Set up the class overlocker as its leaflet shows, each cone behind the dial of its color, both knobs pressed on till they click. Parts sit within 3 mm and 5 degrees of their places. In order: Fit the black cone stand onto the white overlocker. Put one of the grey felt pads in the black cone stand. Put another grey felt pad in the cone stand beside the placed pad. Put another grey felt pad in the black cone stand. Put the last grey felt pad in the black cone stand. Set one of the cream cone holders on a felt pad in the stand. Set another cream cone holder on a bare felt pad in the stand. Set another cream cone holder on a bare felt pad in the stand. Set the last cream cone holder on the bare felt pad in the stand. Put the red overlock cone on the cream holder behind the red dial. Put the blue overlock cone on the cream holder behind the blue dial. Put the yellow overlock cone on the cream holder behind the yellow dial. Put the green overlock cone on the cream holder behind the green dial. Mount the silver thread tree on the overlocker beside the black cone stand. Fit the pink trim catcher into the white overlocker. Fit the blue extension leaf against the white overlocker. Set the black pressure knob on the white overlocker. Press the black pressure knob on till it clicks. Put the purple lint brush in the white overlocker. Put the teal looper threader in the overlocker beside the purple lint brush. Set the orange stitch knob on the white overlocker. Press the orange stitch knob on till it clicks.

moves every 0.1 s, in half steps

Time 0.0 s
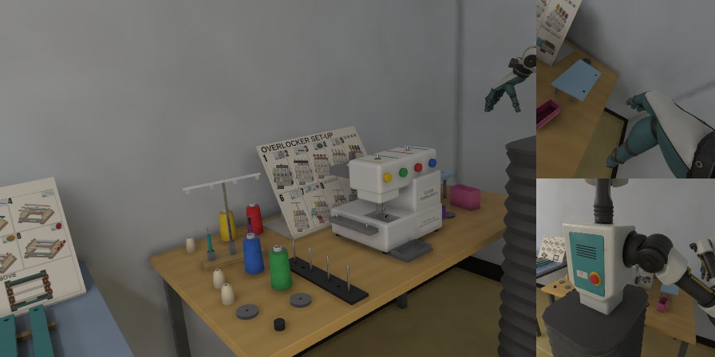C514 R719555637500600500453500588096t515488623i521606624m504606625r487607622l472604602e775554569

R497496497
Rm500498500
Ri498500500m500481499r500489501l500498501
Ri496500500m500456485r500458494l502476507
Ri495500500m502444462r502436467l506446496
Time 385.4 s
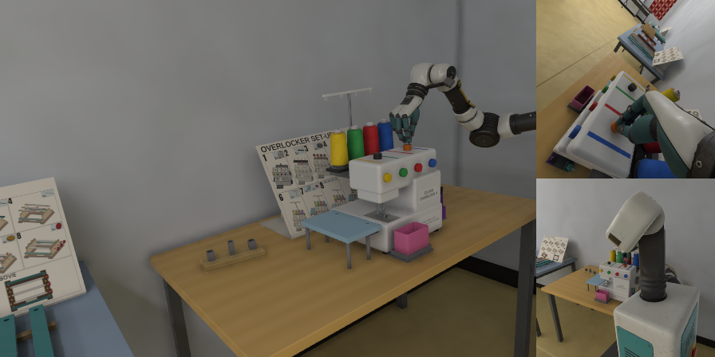C514 R607563574498600500417498444000t515541624i524550625m506551625r490540562l479539556e686567602

R503506497t501504499i499498500m500498499
R503506497
R503508497t501506498i499495498
R501512499t501508497i499495498m500497498
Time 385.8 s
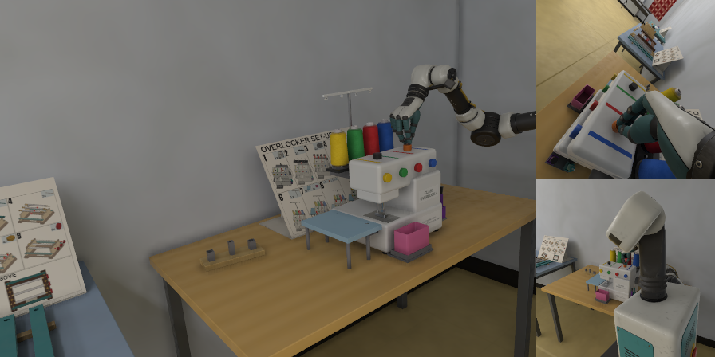C514 R607564574497600500417498444000t515541624i523550626m506550625r490541561l479540556e687567603

R501516499
R501520499r500500499l500500499
R501524499
R500498500500500500500
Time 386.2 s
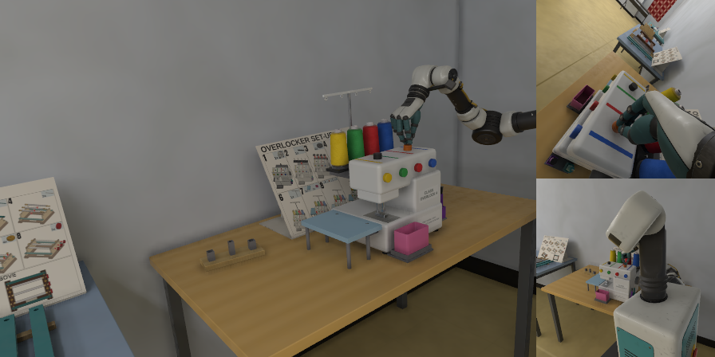C514 R607564573496600500417497445000t514541624i524549625m507549624r490541561l479540555e689566604

R499498499501500499500
R500498497501500499500t501507498
hold
hold
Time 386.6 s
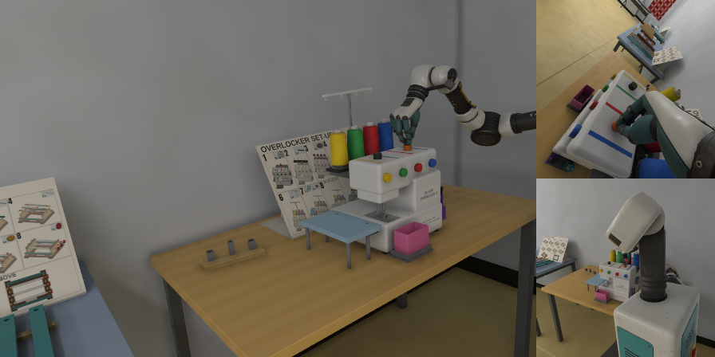C514 R607564574497600500417498445000t515541624i524549625m507550624r490541560l478540555e688566603

hold
hold
R501494496501498499500
R501488496
R500484497t501508498i499498499
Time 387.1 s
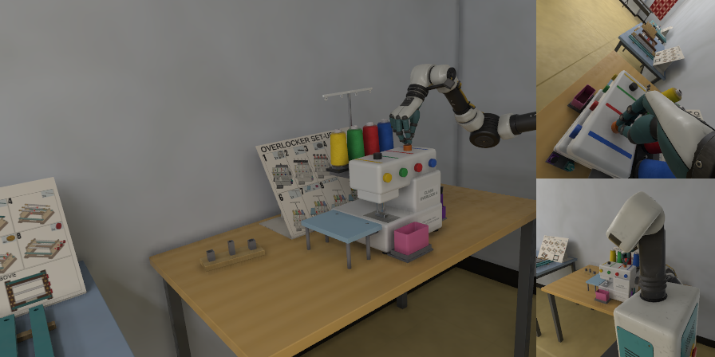C514 R607563573498600501417499444000t515541624i524549625m507550624r490541560l478540555e686567601

R503482500t501508497m499497499
Rt501509497i499497499r500501499
R504492498t501510496i499496498m499496498l500500499
Rt501510496i498495498m500495498r499501498l500501498
Rt501511496i498494498r499501498
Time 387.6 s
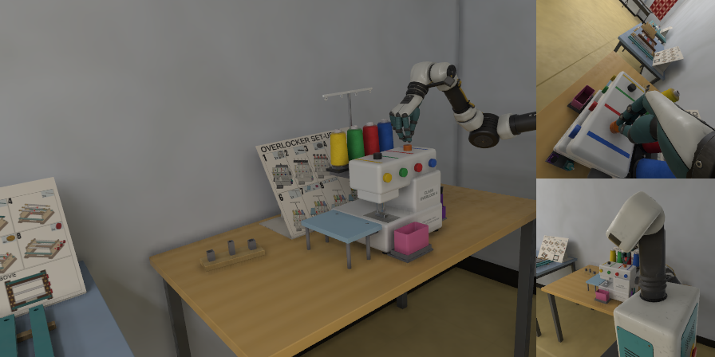C514 R607562574498600501417499444000t515543624i524550625m506550625r490542559l478540554e685567600

Rt501512495m499494497r500501498l500501498
Rt500504499i499497499m499498499r500501497l500501498
Rt500502499i500499499m499500499r500500499l501500499
Rr500499501l501499501
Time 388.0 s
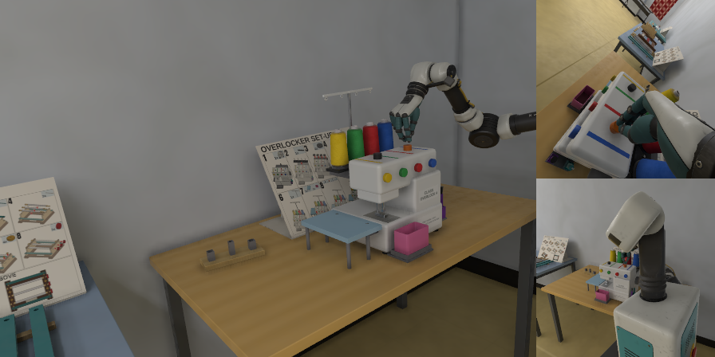C514 R607562574498600501417499444000t515542624i524550625m506550625r490543557l478542551e685567600

R501494499l500500501
R504480498t500495501i501506502m501507502r500499502l500500502
R506460500t500476502i503523503m501521503r500499504l500500503
R524436504t501465502i500541501m501539501l500499503
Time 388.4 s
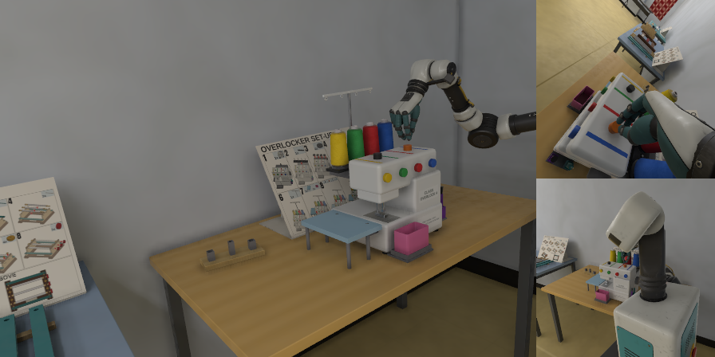C514 R607559574498600501417499444006t515537625i525557627m506558626r490541559l478541554e683567599

R550422509500502500500t500463500i500533500m500532500l501498505
R565418513i498518498r500500502
R568424510i498509497m500511498r500500502
R551442504i499506498m500506499r500500502l500500502
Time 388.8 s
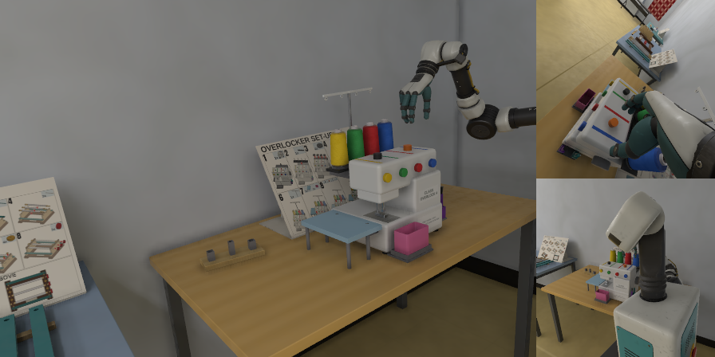C514 R618545576498600501417499445074t515501625i525589626m506590626r490541563l479539558e685559603

R533464501i499505499r500500502
R514482500r500500502
hold
hold
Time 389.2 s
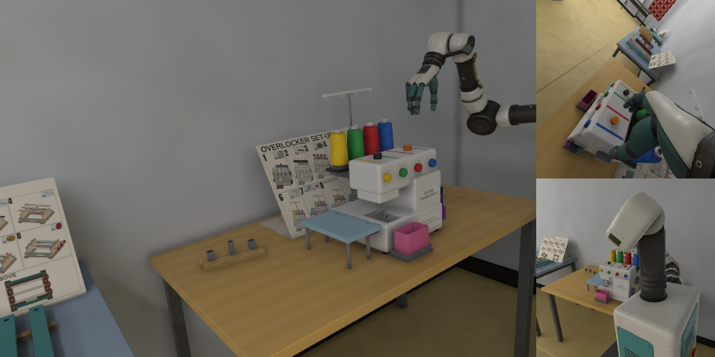C514 R622540576498600501417499445080t515500625i524594625m507594626r490541565l478539560e686556604

R503496497
hold
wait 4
R501496499
hold
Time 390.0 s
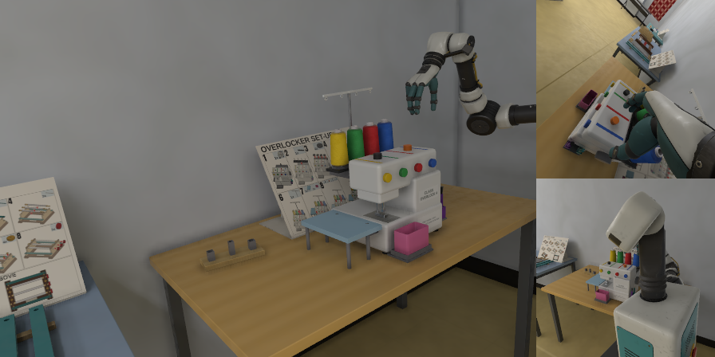C514 R622540576498600500417499445080t515500625i524594625m507594626r490541565l478539560e686556604

hold
hold
hold
hold
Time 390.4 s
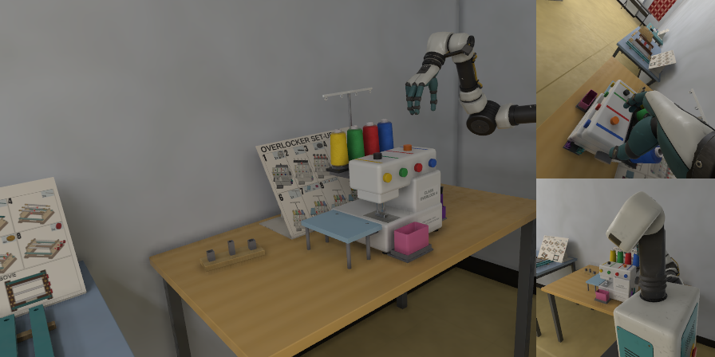C514 R621540576498600500417499445080t515500625i524594625m507594626r490541565l478539560e686556604

hold
hold
hold
hold
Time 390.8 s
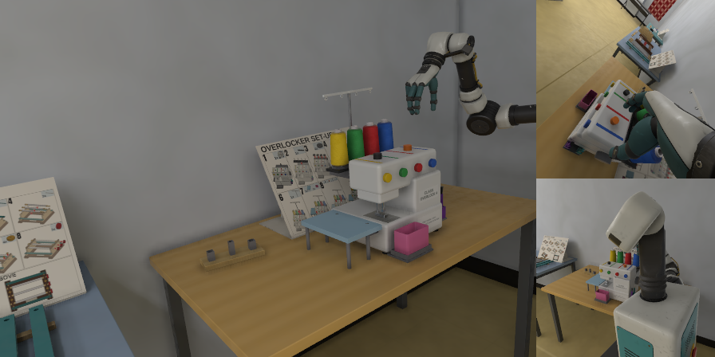C514 R621540576498600501417499445080t515500625i524594625m507594626r490541565l478539560e686556604

done
